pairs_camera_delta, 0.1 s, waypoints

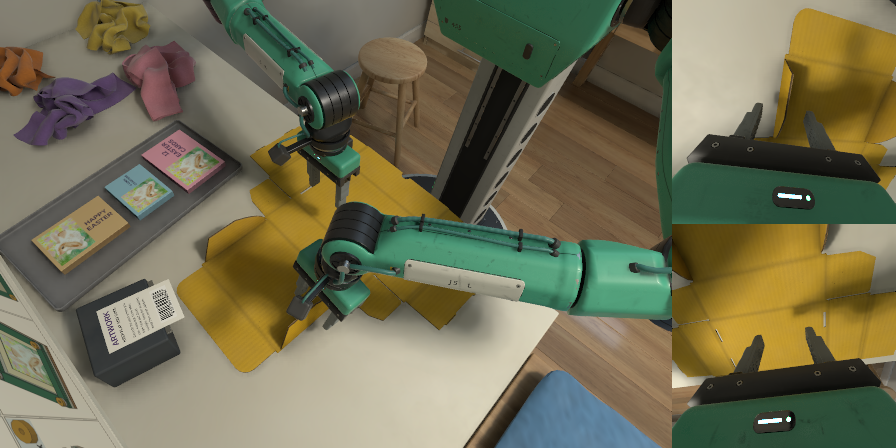R -16 -64 789, -3 58 82, -69 -60 40, 62. L -34 135 689, -27 56 78, -66 -70 27, 62. Base. Camera 710, 5 -55 -83

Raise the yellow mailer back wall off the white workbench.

R: position x=+22 y=-2 z=+22 rotation rx=-0.4 ry=+0.5 rz=-0.5 | L: position x=+3 y=+6 z=+10 rotation rx=-3.0 ry=+1.7 rz=-1.7 | base forward=+0 left=+1 turn_left=-0.1
